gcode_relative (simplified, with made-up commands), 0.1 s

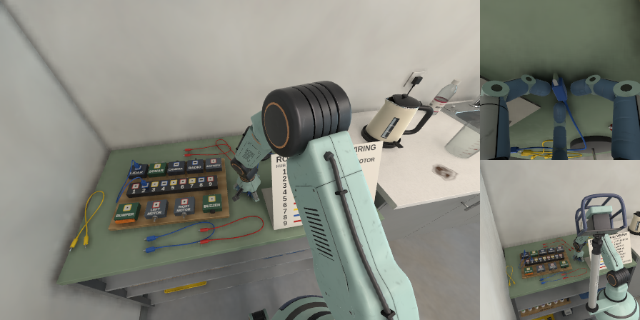R 493 65 854, 14 -16 -98, 96 27 10, 30, tips 0 -22 132, 20 12 132, -20 11 133. Base. Camera 49 196 1554, 67 -12 -73, -18 -98 0

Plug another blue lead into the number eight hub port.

G91 G1 X0.0 Y0.0 Z17.1 A0.0 B0.0 C0.0 S28.6
M100 (middle) 0.9 0.1 -0.1
